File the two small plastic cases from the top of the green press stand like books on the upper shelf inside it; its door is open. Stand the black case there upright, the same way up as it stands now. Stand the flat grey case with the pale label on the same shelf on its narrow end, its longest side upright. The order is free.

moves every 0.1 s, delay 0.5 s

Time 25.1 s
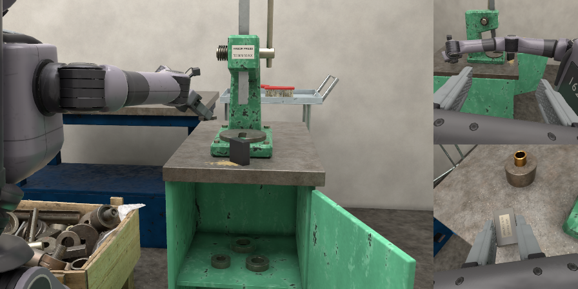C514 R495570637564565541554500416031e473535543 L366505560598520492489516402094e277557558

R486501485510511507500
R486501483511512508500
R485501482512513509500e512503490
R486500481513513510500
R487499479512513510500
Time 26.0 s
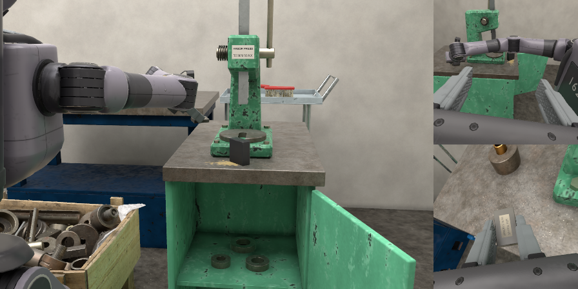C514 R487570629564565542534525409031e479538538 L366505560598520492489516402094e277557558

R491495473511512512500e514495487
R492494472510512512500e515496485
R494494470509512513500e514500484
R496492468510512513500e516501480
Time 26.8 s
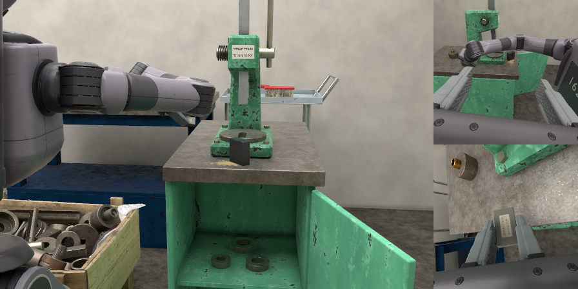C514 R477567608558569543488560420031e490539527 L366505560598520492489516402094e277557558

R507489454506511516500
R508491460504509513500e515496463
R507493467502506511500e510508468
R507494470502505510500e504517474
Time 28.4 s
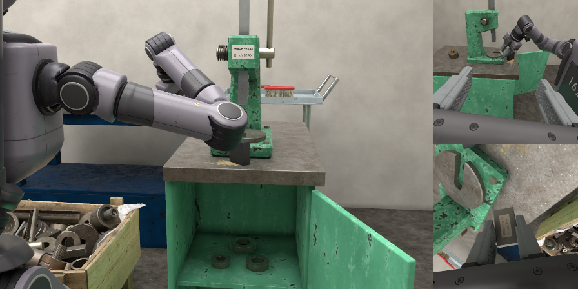C514 R486555551529585544425549455031e503554479 L366505560598520492489516402094e277557557

R523521456501504508500e466528453
R523529458502504508500e459523447
R522536463502505507500e455513445
R520542470503505506500e453504447
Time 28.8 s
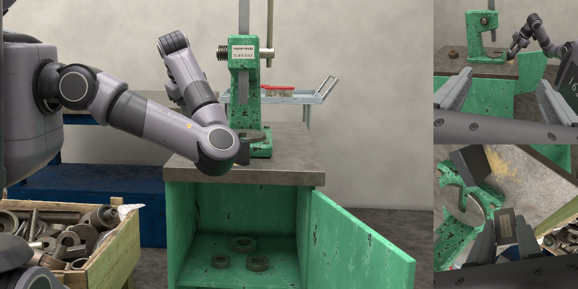C514 R492557537522587544419541459031e497562464 L366505560598520492489516402094e277557558

R518546476504506505500e454505459
R516550483505506505500e457513477
R513553490506506505500
R510555497506507506500
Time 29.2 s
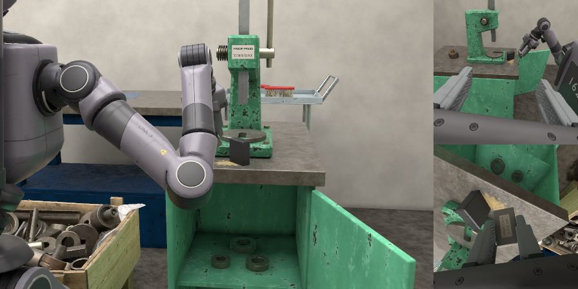C514 R501566519514588545412532465031e480571443 L366505560598520492489516402094e277557558

R508555503506507506500
R506554509506507506500
R505553513506508506500
R504553517505508506500
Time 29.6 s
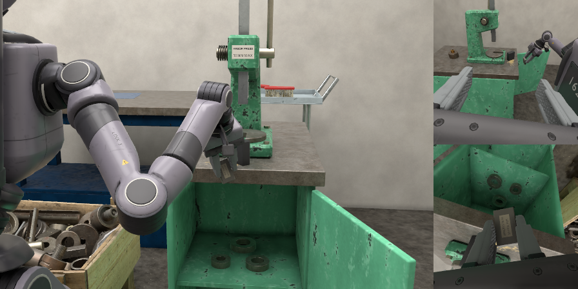C514 R508587509511586550407527474031e462576431 L366505560598520492489516402094e277557557

R503552520505508506500
R502550524505508506500
R502548528505508507500
R502547531504509507500
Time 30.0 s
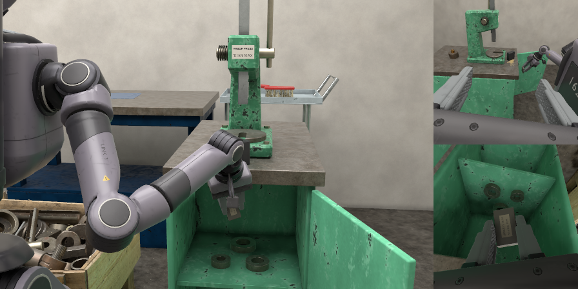C514 R511611511509582556403520486031e452585436 L366505560598520492489516402094e277557557

R501544532503509507500
R501537530502508506500
R501528525502506505500
R501515514501503503500
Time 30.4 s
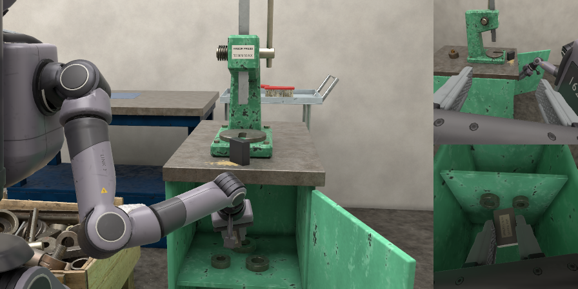C514 R512633520509578562401512499031e448593447 L366505560598520492489516402094e277557557

hold
hold
hold
hold
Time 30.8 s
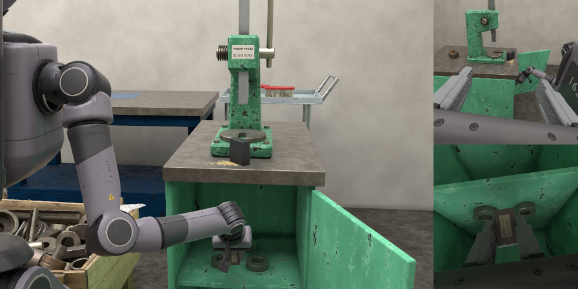C514 R513649532508576564400503510031e449597457 L366505560598520492489516402094e277557557

R500501501
R499508507
R498516514
R498521515
R498521512
R499517506
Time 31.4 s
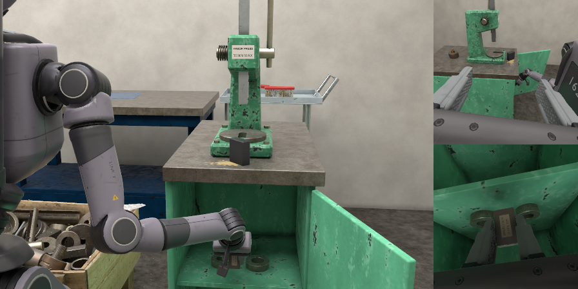C514 R513653535508576564401500512031e449598461 L366505560598520492489516402094e277557557

R500512502
R500506500
hold
hold
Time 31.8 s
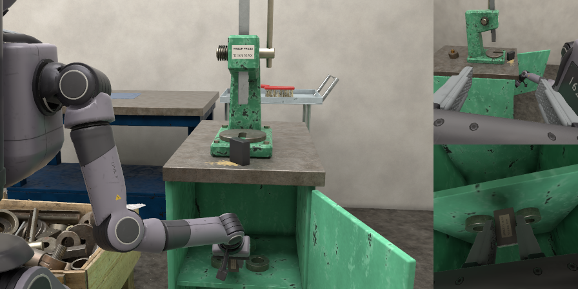C514 R512660540508576564401500512031e451599467 L366505560598520492489516402094e277557557

R499504499499500500527
hold
hold
hold
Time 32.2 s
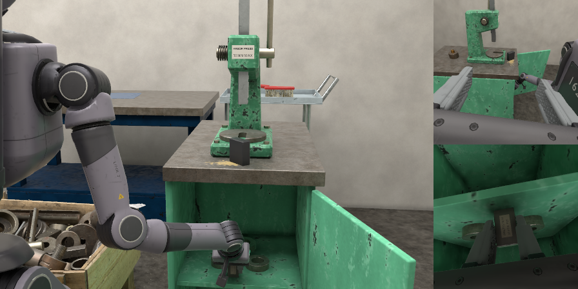C514 R513664542508575565401500512031e451599468 L366505560598520492489517402094e277557557

hold
hold
R499496496
R498487490
R498477483
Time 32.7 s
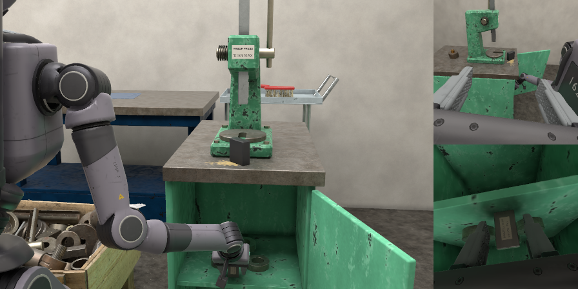C514 R512665541508576565401500512058e451599469 L366505560598520492489516402094e277557557

R498469476
R499466473500496500500
R499466475499488499500
R501465478498482497500
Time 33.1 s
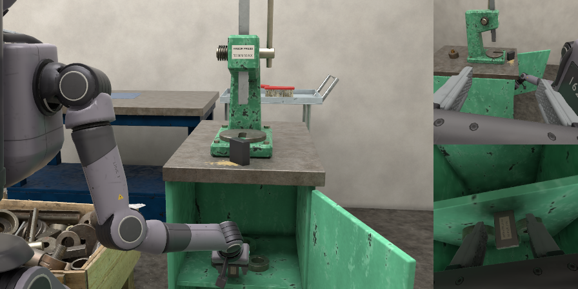C514 R512662540508576564401500512058e450599466 L366505560598520492489516402094e277557557

R502465478498480496500
R502465477499481494500
R502465477500481493500
R502465477500482492509e512485482
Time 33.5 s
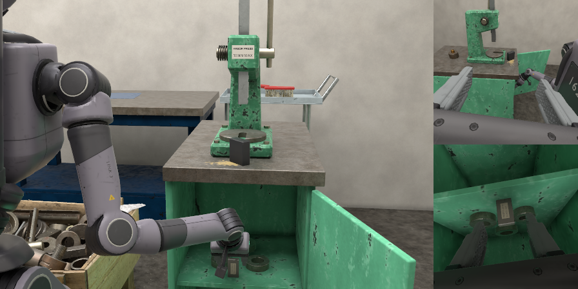C514 R511649529504577564400501505058e450596454 L366505560598520492489516402094e277557557

R502466478500482492500
R502468479500483491512
R502469481501483490500
R502470482502483489500
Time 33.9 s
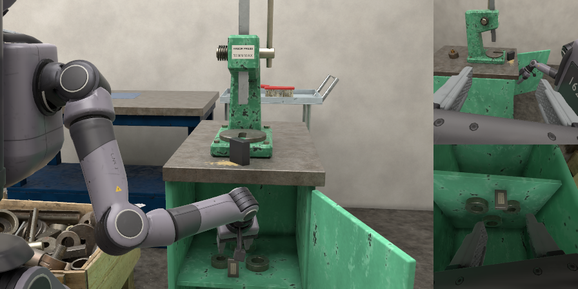C514 R512635521494578562402508480058e455590447 L366505560598520492489516402094e277557557

R502471484502484489500
R501473486502485488505
R501475488502485488500
R501476489503485487500
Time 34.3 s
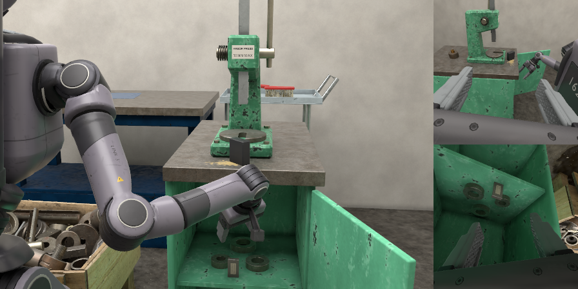C514 R513619510488579559414522453070e460582437 L366505560598520492489516402094e277557558

R501477492503485487500
R500478494502486487505
R500479497502487486500
R499481499502487486500
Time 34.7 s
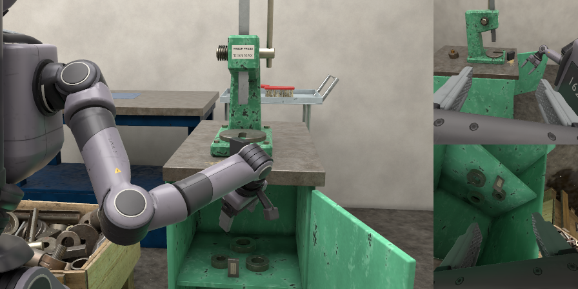C514 R513607504488580559433537436075e461576432 L366505560598520492489516402094e277557558

R499482501502487486500
R500483503501487485504
R499483505501488484500
R499484507501488484503
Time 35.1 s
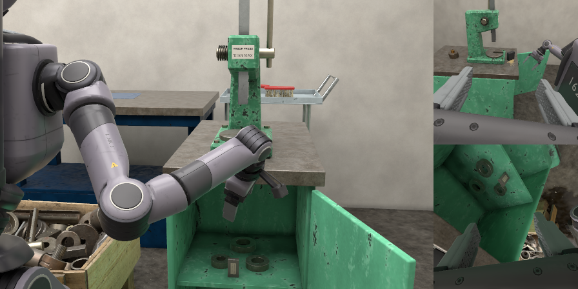C514 R513598501491580559453549426080e462574429 L366505560598520492489516402094e277557558

R499485509501488485500
R499485511500489484500
R498486513499489484500
R498486514498490484503
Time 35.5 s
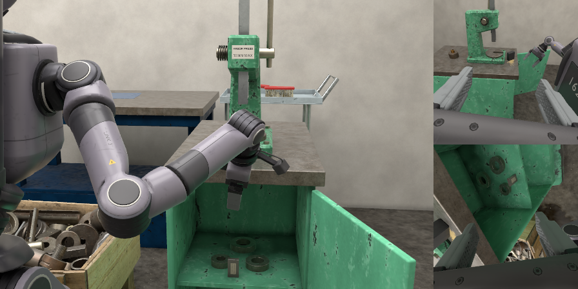C514 R513590503499581559484558420084e462572427 L366505560598520492489516402094e277557558

R498485516498490483500
R498485518498490483500e511503510
R498484519497491483500e513508516
R498483520495492483500e518502515
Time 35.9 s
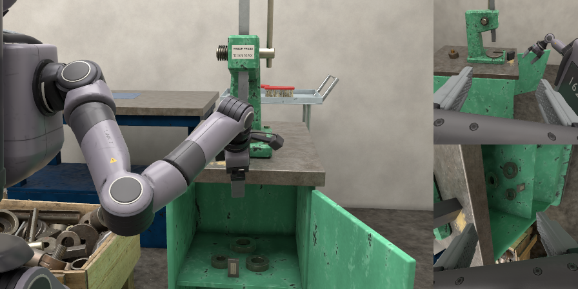C514 R513584506506580559508559419087e463571427 L366505560598520492489516402094e277557558

R498482520494492483500
R498481521493493483500
R498479521493494483500
R499476521492494483500
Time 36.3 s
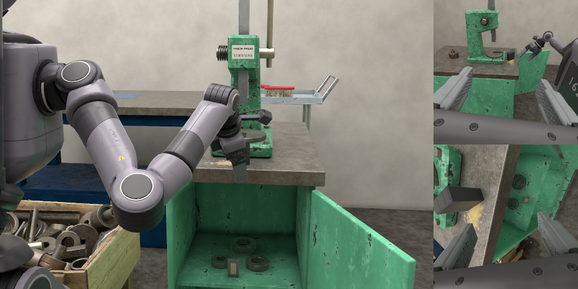C514 R512577514519580557536548420090e468571431 L366505560598520492489516402094e277557558

R499474521490495484500
R499476518490497486500
R500480513492498489500
R501486508495499494500
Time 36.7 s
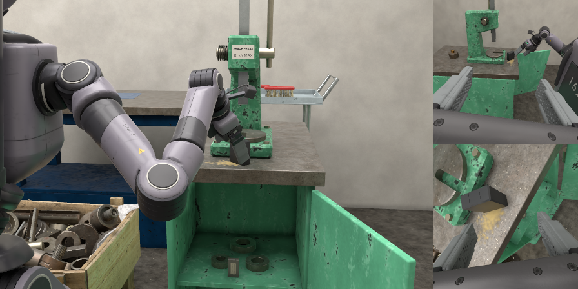C514 R511568523534579552555528421090e480565436 L366505560598520492489516402094e277557558

hold
R500499501500500499500
hold
hold
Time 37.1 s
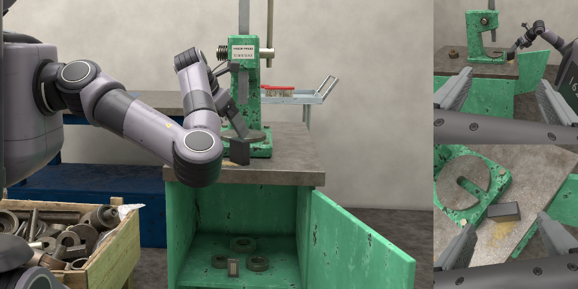C514 R511558531547577543563505422090e494553446 L366505560598520492489516402094e277557558

R505515506500501499500
R511529512501502497500e496507497
R514536514501502497500e495510497
R514534513501501498500e495511499
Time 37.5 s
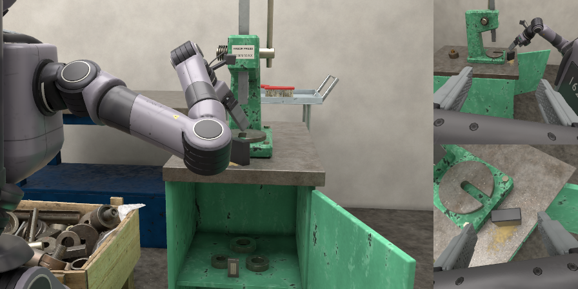C514 R511557532549577542563502422090e496551448 L366505560598520492489516402094e277557558

R511525509e496510500
R506515506501500499500e497509501
R502506503
hold
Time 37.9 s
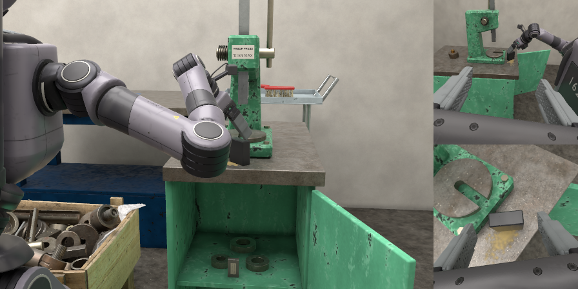C514 R515567536552575541561500421090e495553447 L366505560598520492489516402094e277557558

hold
R500500500500500500463
hold
hold
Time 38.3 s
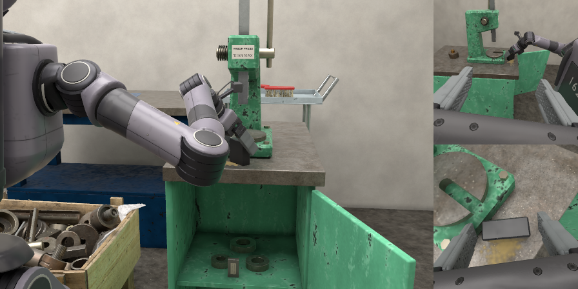C514 R518574539553574541561500421090e493557448 L366505560598520492489516402094e277557558

hold
hold
hold
R500500499500500501492
R498494498
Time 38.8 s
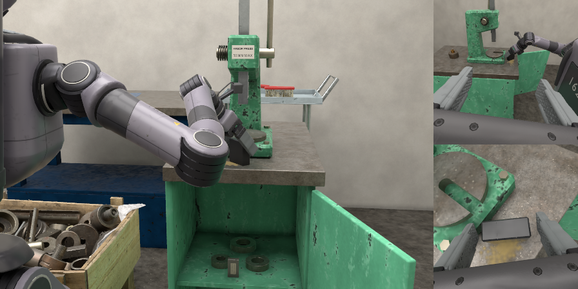C514 R518574539554574541561500421060e493557448 L366505560598520492489516402094e277557558

R496486496
R493476492500500499500
R491471487
R493480490
hold
R500499500
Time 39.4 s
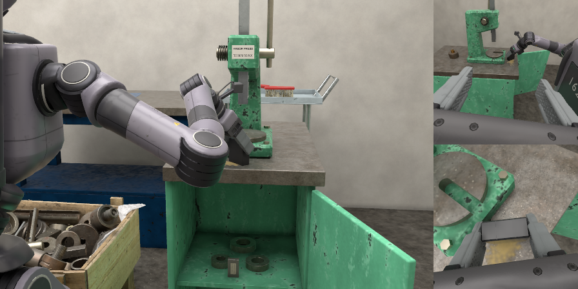C514 R518573538553574541561500421060e493557448 L366505560598520492489516402094e277557558

hold
R501499498500500500490
R502495488499498502500
R504492474499495504500
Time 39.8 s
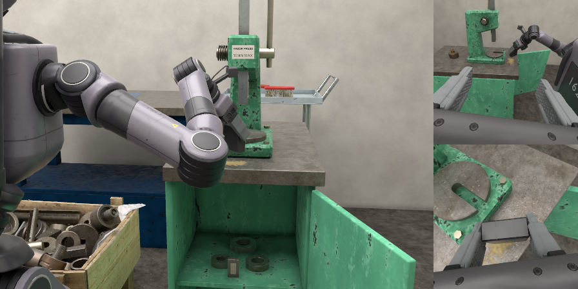C514 R515564534553574541561500421060e493557448 L366505560598520492489516402094e277557558

R507495461499492505500
R510503453500490505500e462525470
R510518456501489503500
R510533463502489502500
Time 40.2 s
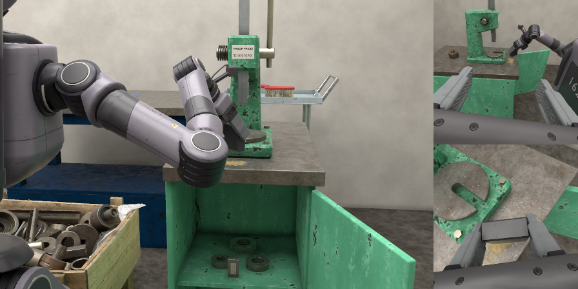C514 R515563532552575541562500421060e493558447 L366505560598520492489516402094e277557558

R510544474503489501500
R509549483504490500500
R508552491505491499500
R508553497505492499500
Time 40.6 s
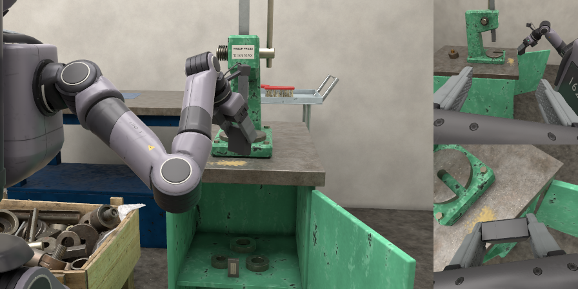C514 R518564514540578548572505431060e477569436 L366505560598520492489516402094e277557558

R508554502504492499500
R507554506504492499500
R507553509503492499500
R507552512503492499500
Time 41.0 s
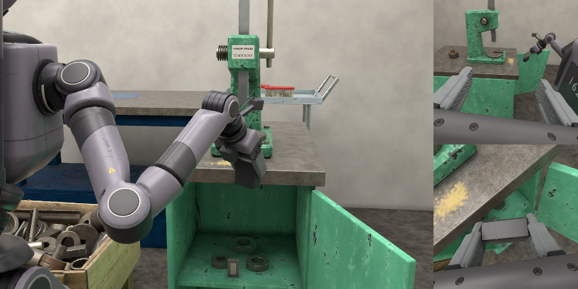C514 R522585506532575558581510443060e457578431 L366505560598520492489516402094e277557558

R507552516502492498500e503514520
R507551519502492498500e507514523
R507549523501491498500e512511525
R508547526499491497500e517509528
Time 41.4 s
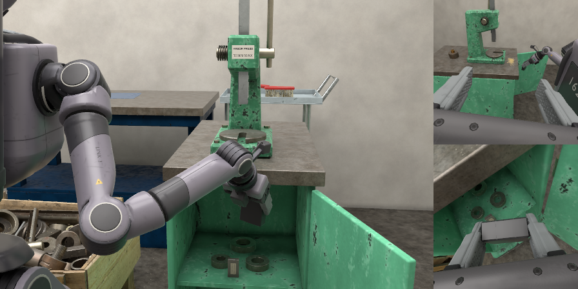C514 R525609508525571566588512453060e451585435 L366505560598520492489516402094e277557558

R508545531498490496500e520508532
R508541534496489496500e524506535
R508535540494488495500
R508529542493488494500
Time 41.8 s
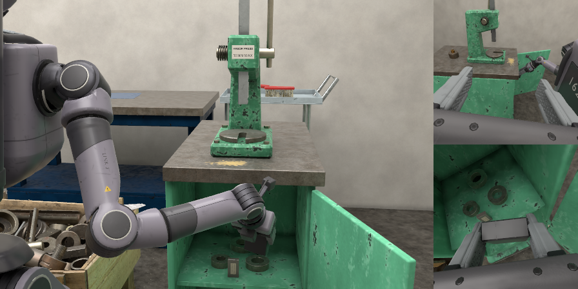C514 R528631516518568571593511465060e454590444 L366505560598520492489516402094e277557558

R507521533495493496500
R504515520
R501514512499500500500
R501515508
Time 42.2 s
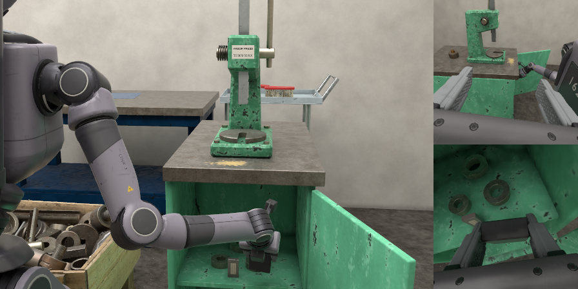C514 R532649531511571570598504481060e464592460 L366505560598520492489516402094e277557558

R501514504
R500511501
R500505500
hold
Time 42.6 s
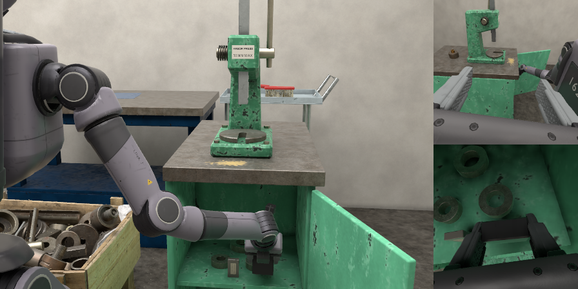C514 R534656541509574567599500487060e470592469 L366505560598520492489516402094e277557558

hold
R499503499500500500522
hold
hold
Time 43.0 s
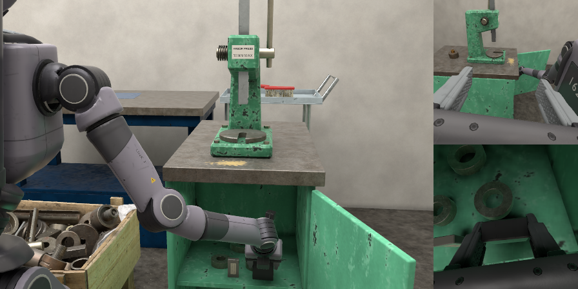C514 R534661543509574567599500487060e471592474 L366505560598520492489516402094e277557558

hold
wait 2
R500495497
R499486490
R498477482e492501474
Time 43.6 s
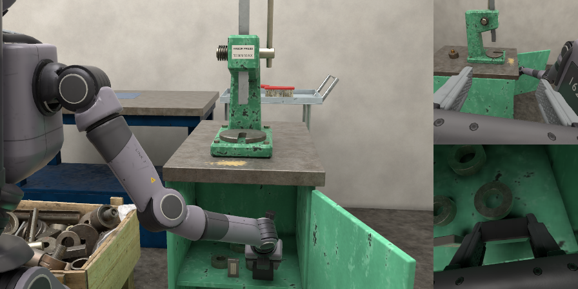C514 R534661543509574567599500487066e471592474 L366505560598520492489516402094e277557558

R496470474e490499468
R496473470e490497467
R497482469
R496490469
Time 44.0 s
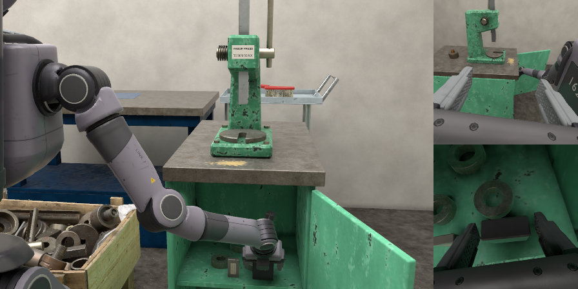C514 R534660542509574567599500487082e470592471 L366505560598520492489516402094e277557558

R497491469
R497494476
R499497489
hold
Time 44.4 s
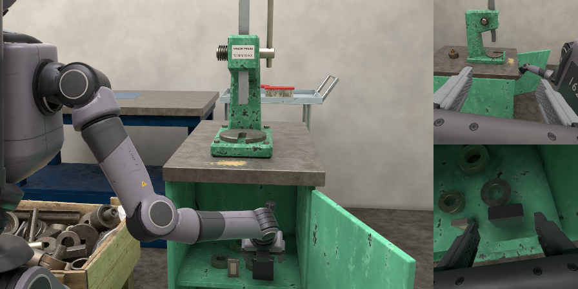C514 R532649531509574567599500487082e466591458 L366505560598520492489516402094e277557558

hold
hold
hold
hold
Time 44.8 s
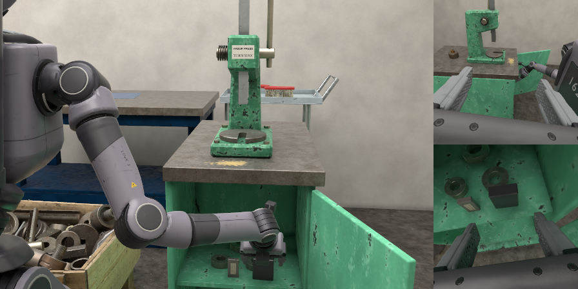C514 R531646519509574567599500487082e463589451 L366505560598520492489516402094e277557558

hold
hold
hold
hold
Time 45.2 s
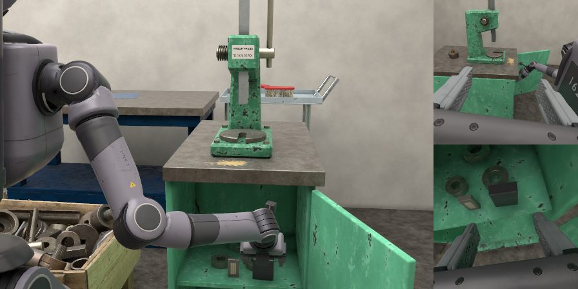C514 R531646519509574567599500487082e463589451 L366505560598520492489516402094e277557558

hold
hold
hold
hold
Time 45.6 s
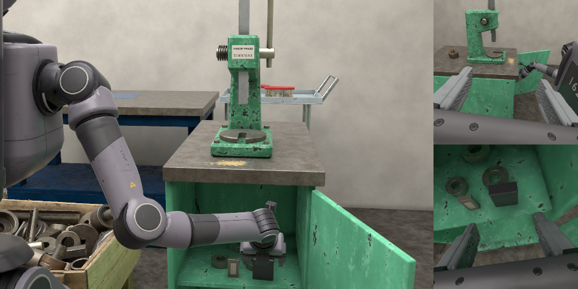C514 R531646519509574567599500487082e463589451 L366505560598520492489516402094e277557558

done
